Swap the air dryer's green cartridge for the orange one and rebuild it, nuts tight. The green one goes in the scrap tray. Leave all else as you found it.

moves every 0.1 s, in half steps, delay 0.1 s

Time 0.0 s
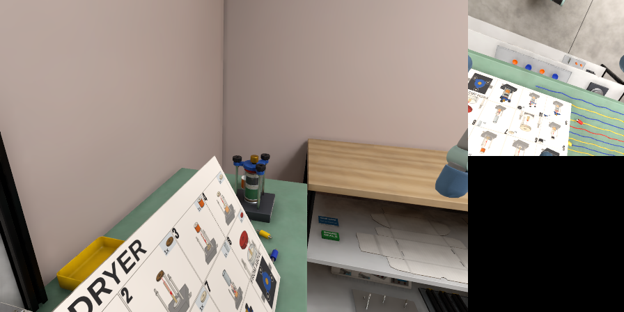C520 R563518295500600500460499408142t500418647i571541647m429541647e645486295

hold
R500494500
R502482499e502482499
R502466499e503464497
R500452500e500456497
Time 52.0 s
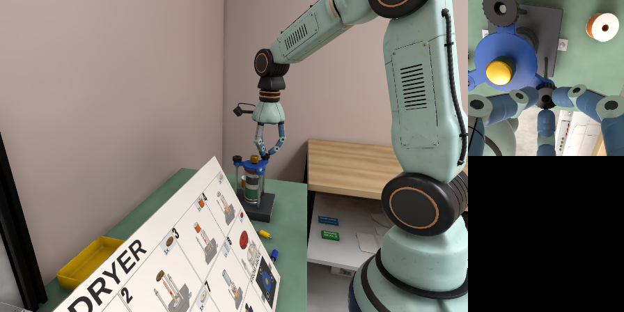C520 R528565443499600500569500572012t500485645i512507644m488507644e574470377

R500500500500618500500i504502502
R500500500500620500500m498501501
R500500500500620500500
R500500500500616500500
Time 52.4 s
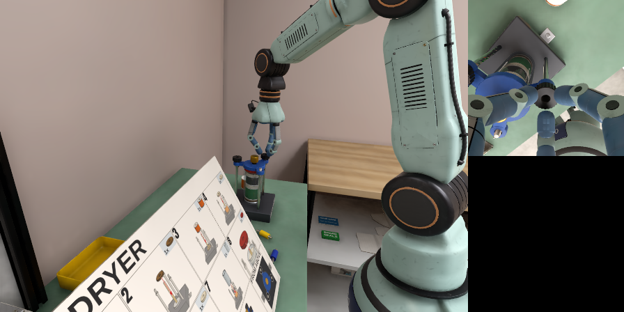C520 R528565443499600500600501490020t500482647i515509646m485509646e574470377

R500502500500610500500
R499506498500570500500
R499510498500516500500
R500508500500454500500
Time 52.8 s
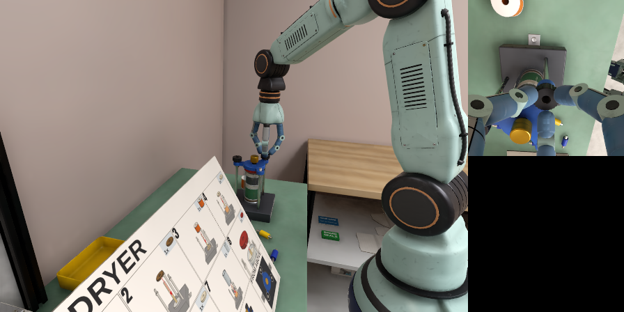C520 R528566443499600500575501434020t500482647i516509646m484509646e574470377

R500506500500406500500
R500504500500384500500
R500504500500380500500i501500501
R500504500500378500500t500499500m501500501
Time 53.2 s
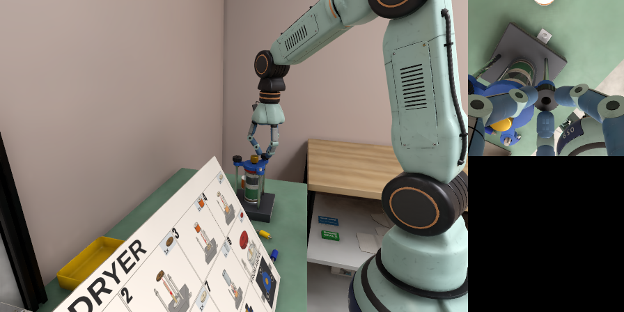C520 R528566443499600500600501506020t500482647i515509646m484509646e574470377

R500504500500378500500
R500504500500378500500
R500504500500378500500i501499501m501501500
R500504500500380500500
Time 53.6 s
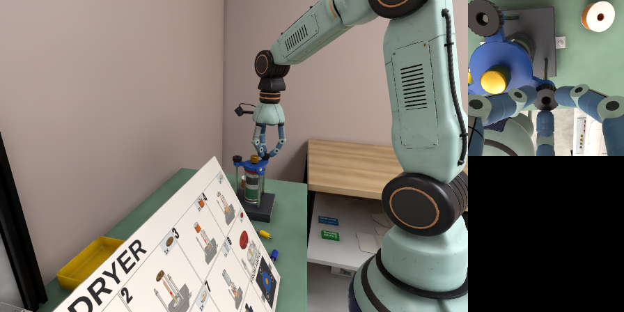C520 R528566443499600500557500582020t500481647i515510647m484508647e574470377

R500506500499380498500
R498506501499380498500i502498500
R498504501500380500500t500501500
R500504500500378500500
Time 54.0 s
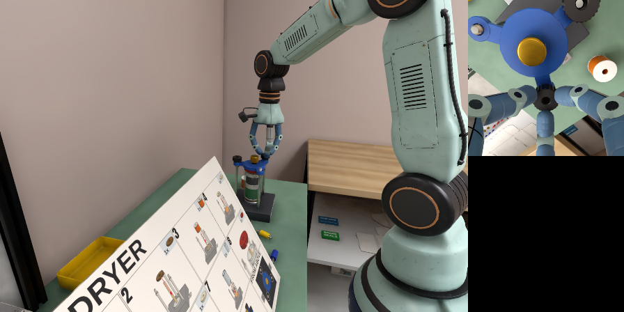C520 R528566443499600500484500599021t500481647i515509646m484508647e574470377

R500504500500378500500
R500504500500378500500
R500504500500380500500
R499504498499378498500m501501500
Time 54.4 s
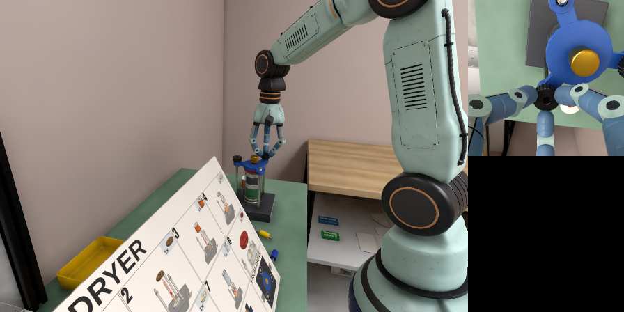C520 R528566443499600500408499538020t500482647i516509646m484509647e574470377

R499504498499380498500
R500504500500378500500i501498501
R500504500500380500500m502502500
R499504498500378500500i501498501
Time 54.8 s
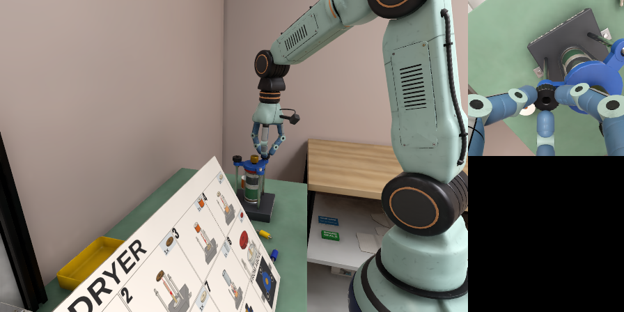C520 R528566443499600500407499462021t500482647i516509647m484509647e574470377

R499504498500380500500
R500504500502378499500t500501500
R500504500502378499500
R500504500500380500500m501501499
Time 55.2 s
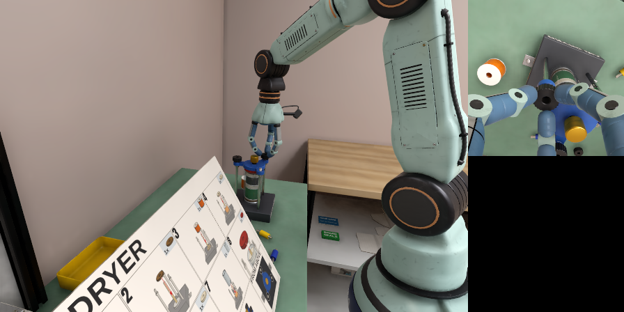C520 R528566443499600500482500402021t500482647i516509647m485510647e574470377

R500506500500386500500i500499500
R500506500500428500500
R500504500m501500500
R500504500500494500500
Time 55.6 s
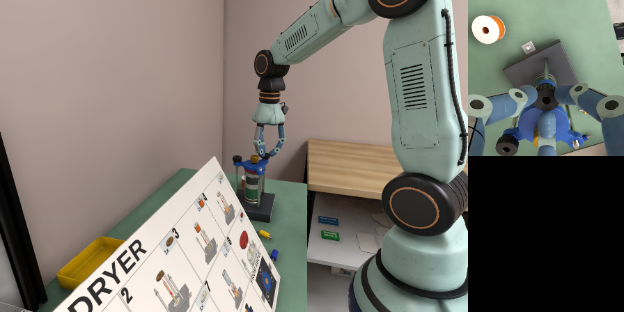C520 R528566443499600500535501406021t500482647i516509647m484510646e574470377

Rt500502499i500499499
Rm501499500
Rt500499499i502500499m499501500
R500498500t500498500i503500500m498501500
R500494500500508500500t500498500
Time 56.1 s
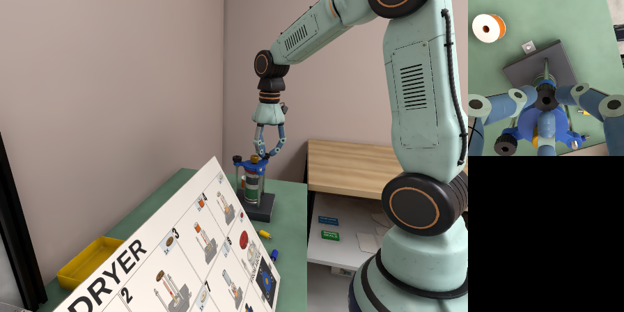C520 R528565443499600500535501406023t500481646i517509646m484510646e574470377

R500494500500548500500
R500496500500592500500i500501500
R500500500500614500500
R500500500500620500500
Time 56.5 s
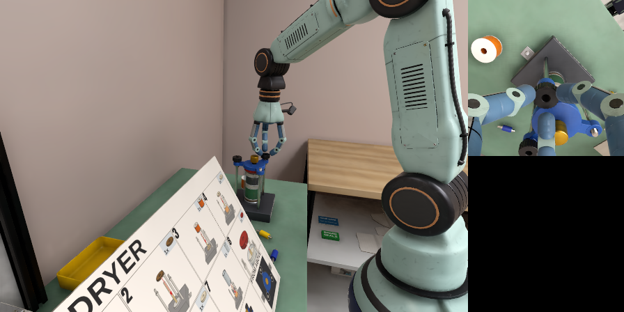C520 R528565443499600501478500403025t500480646i518510646m483511647e574470377

R500500500500618500500
R500500500500618500500
R500500500498618501500
R500500500498620501500
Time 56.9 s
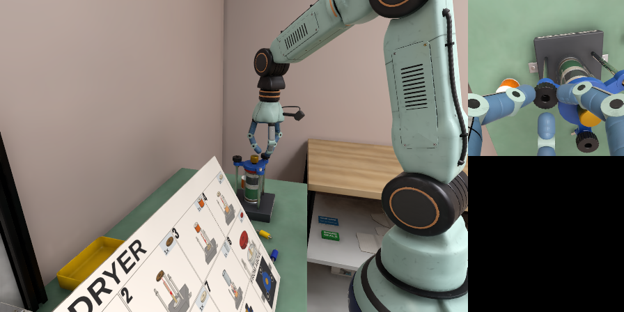C520 R528565443499600500410500456025t500480646i518510646m482511647e574470377

R501500502500620500500
R500500500500618500500
R500500500500620500500
R500500500500618500500
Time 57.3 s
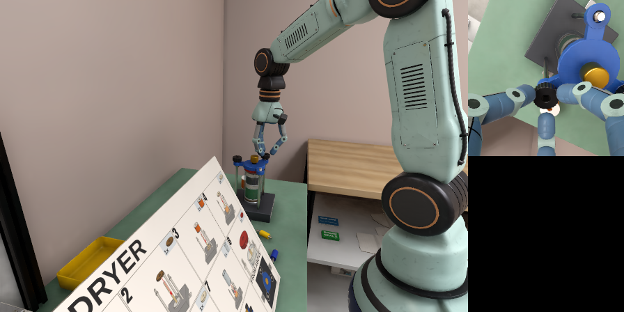C520 R528565443499600500410499543025t500480646i518510646m482511647e574470377

R500500500500618500500
R500500500500618500500
R500500500500618500500
R500500500501618502500
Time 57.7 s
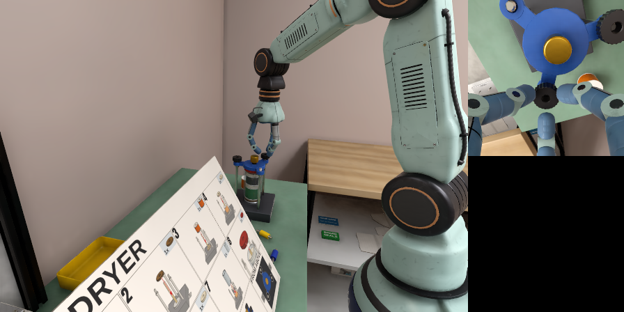C520 R528565443500600500476500597025t500480646i518510646m482511647e574470377

R500500500501618502500t500506497i492496496m508495496
R500500500500618500500t500502500i497499500m502498500
R500500500500618500500t500508497i490495495m510493495
R500500500500620500500t500516492i481489488m519489487
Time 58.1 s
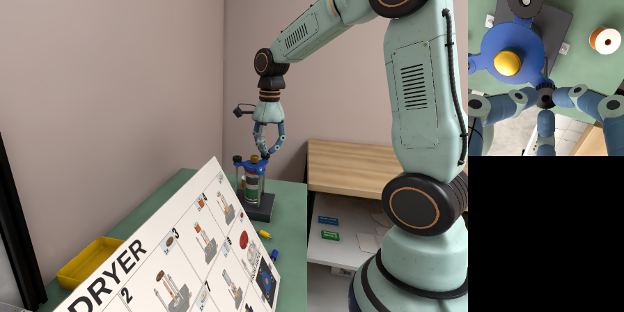C520 R528565443500600500561500580014t500484645i513507644m487507645e574470377

R500500500500620500500t500502499i497498499m503498499
R500500500500618500500t500492504i509505506m491506506
R500500500501618502500
R500500500501620502500
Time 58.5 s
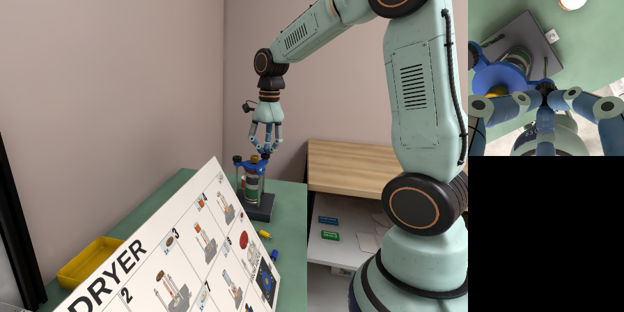C520 R528565443499600500600501503015t500484646i513507645m487507646e574470377

R500500500500620500500
R500502500500610500500
R500506500500568500500
R500510500500518500500
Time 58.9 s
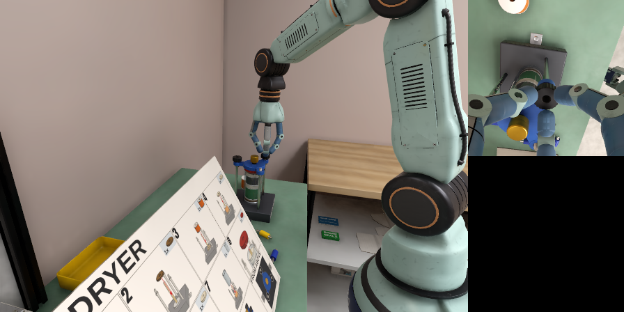C520 R528565443499600500575501434019t500482646i515509647m485509647e574470377

R500508500500454500500
R500506500500404500500m499500500
R500506500500384500500
R500506500500380500500
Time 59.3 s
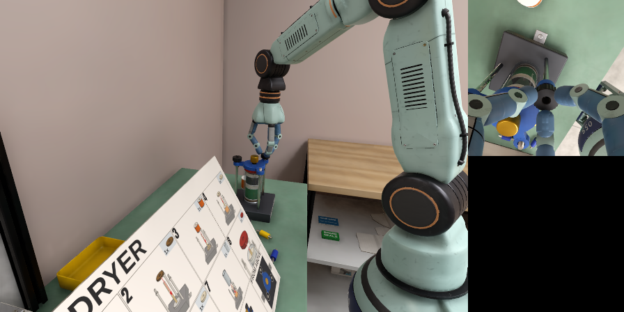C520 R528565443499600500599501484019t500482646i515509646m485508646e574470377

R500506500500380500500m499502501
R500506500500378500500t500500501
R500506500500378500500
R500506500500376500500m499503502
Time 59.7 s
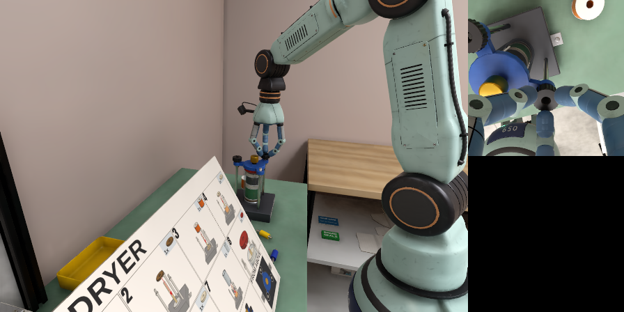C520 R528565443499600500581501558020t500482647i515509646m484508646e574470377

R500506500500380500500
R500506500499378498500i501499501
R500506500499378498500
R500506500500380500500
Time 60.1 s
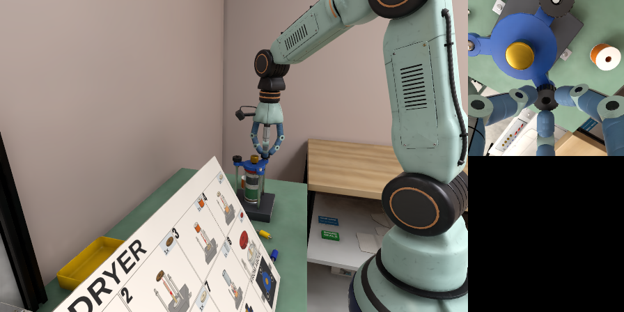C520 R528565443499600500505500600020t500482647i515510647m484509647e574470377

R500506500500380500500i502499500
R500506500500378500500
R500506500500378500500m499503501
R500506500500380500500
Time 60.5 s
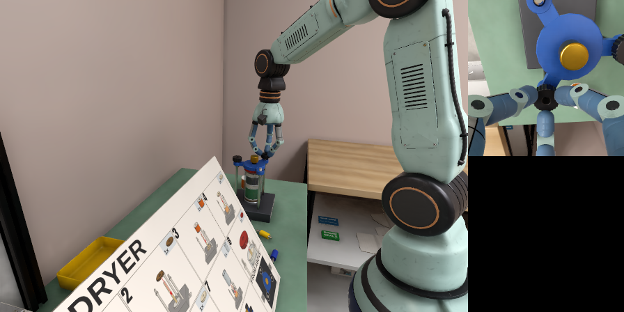C520 R528565443499600500425499567020t500482647i515509646m484509647e574470377

R498506501499378498500t500500499
R498506501499380498500
R500506500500378500500
R500504500500378500500i501499501
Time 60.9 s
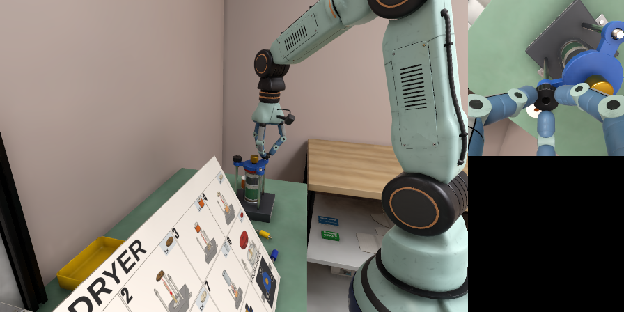C520 R528565443499600500404499473021t500482646i516509646m484510647e574470377

R500504500500378500500
R499504498500378500500
R500504500500378500500t500500501m501500500
R500504500502380499500
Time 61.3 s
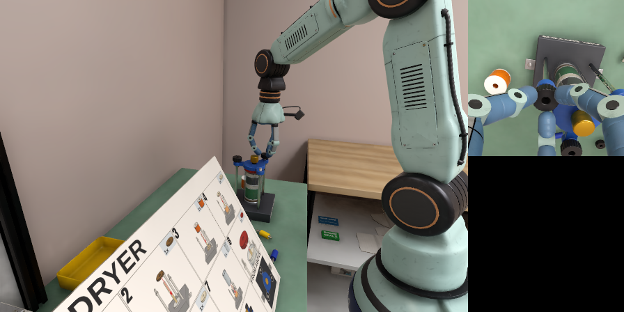C520 R528565443499600500461499408022t500482646i516509647m483511648e574470377

R500504500502380499500
R500504500500386500500m502499499
R500504500500426500500
R500506500500472500500m502498499
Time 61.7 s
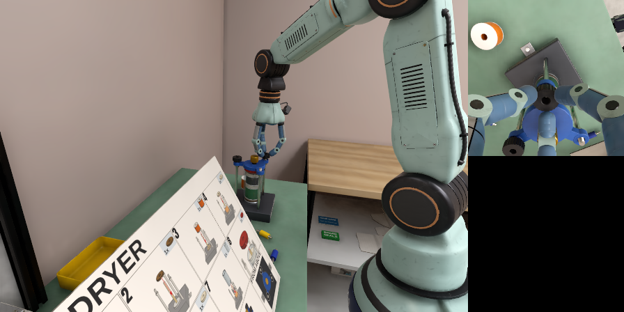C520 R528565443499600500530500405022t500482647i516509647m483511647e574470377

hold
Rm502498499
R500504500t500498500i503500501m500499499
R500498500
R500494500500506500500t500497500i504500501
R500494500500548500500i503501500m499500500
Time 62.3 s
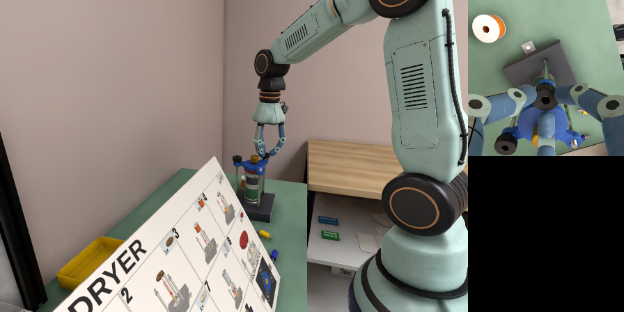C520 R528565443499600500535501406023t500480647i517509647m483510647e574470377

R500498500500594500500t500500499i500501499m499501500
R500500500500612500500t500501500
R500500500500618500500
R500500500498618501500
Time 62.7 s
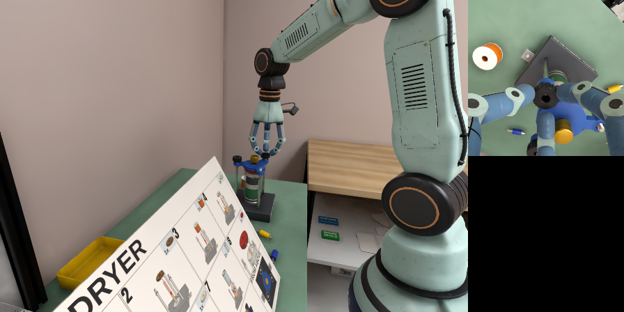C520 R528564443499600501467500405025t500479647i518510647m483510646e575470377

R500500500498618501500
R500500500500618500500
R498500501500618500500
R500500500500618500500
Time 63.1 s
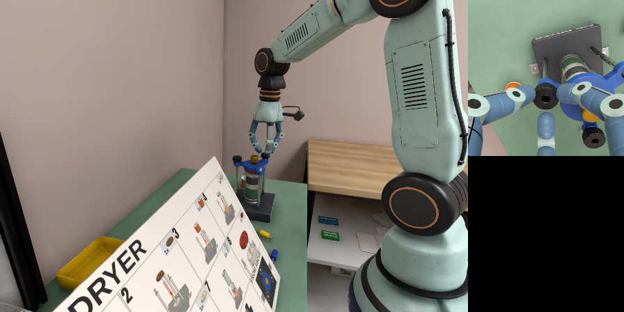C520 R528564443499600500406499466025t500480647i518510647m483510646e574470377

R500500500500620500500
R500500500500618500500
R500500500500620500500
R500500500500618500500
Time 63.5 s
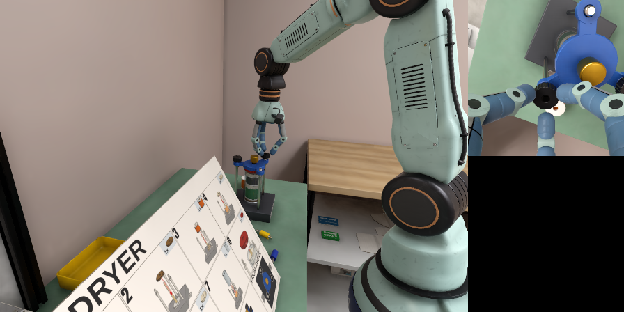C520 R528564443500600500415499552025t500480647i518510647m483510646e574470377

R500500500500620500500
R500500500501620502500
R500500500501618502500t500501500
R500500500498618501500t500506497i493496497m507496497
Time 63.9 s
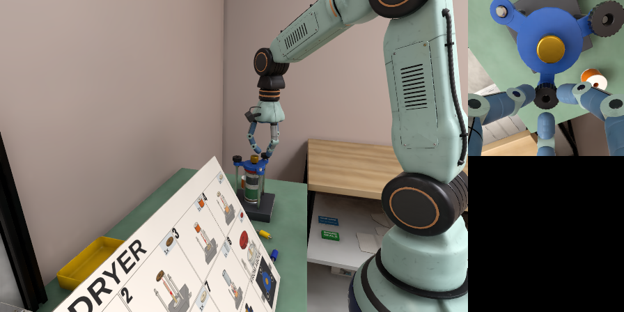C520 R528564443500600501477499597025t500480647i518510647m483510646e574470377

R500500500498618501500t500502500i497499500m502499500
R500500500500618500500t500507497i492496496m508495496
R500500500500616500500t500498501i502501501m498501501
R500500500500616500500t500498501i502501502m498501502
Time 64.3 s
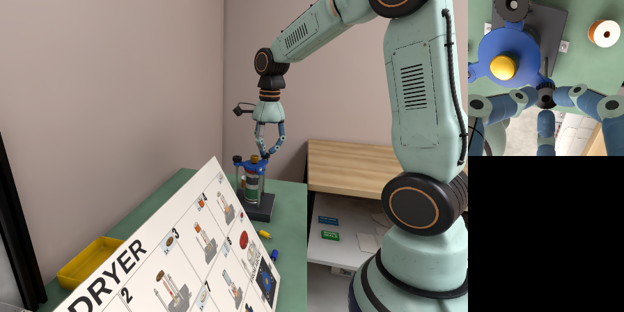C520 R528564443499600500569501572012t500485645i512507644m488507644e574470377

R500500500500618500500
R500500500500620500500i501501501
R500500500500620500500
R500500500500618500500
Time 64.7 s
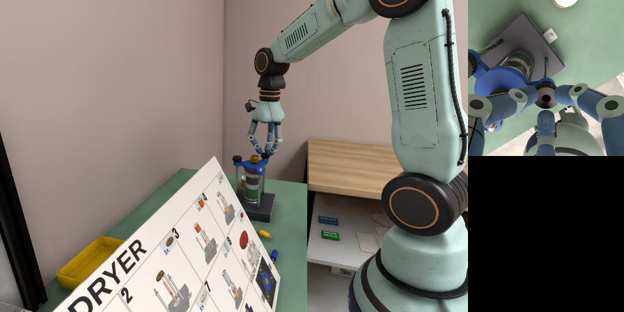C520 R528564443499600500600501491020t500482646i515509647m485509647e574470377

R500502500500610500500
R500506500500570500500
R500510500500516500500
R500508500502454499500
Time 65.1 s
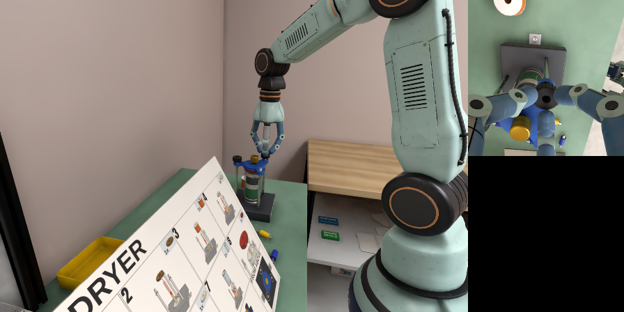C520 R528565443499600500575501434020t500482646i515509647m485509647e574470377

R500506500502406499500
R500506500499384498500m500501500
R500506500499378498500i501500500
R500506500500378500500
